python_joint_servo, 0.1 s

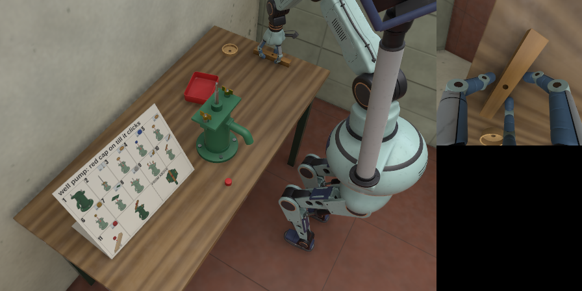R joints 31 46 86 8 40 -126, 455 -297 742, -1 0 -100, 0 100 0, 55, tips 0 -36 146, 31 18 147, -31 18 147. Torso joints 210. Base. Camera -79 982 1897, 32 -50 -80, -84 -54 0
arm.servo_j([0.539, 0.806, 1.498, 0.136, 0.697, -2.207])
arm.gripper.move(0.055)
arm.move_thumb(0.000, -0.036, 0.146)
arm.move_index(0.031, 0.018, 0.147)
arm.move_middle(-0.031, 0.018, 0.147)
torso.move(0.210)
base.move(0.000, 0.000, 0.000)

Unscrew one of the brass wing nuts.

arm.servo_j([0.542, 0.762, 1.511, 0.131, 0.727, -2.204])
arm.gripper.move(0.054)
arm.move_thumb(0.000, -0.035, 0.146)
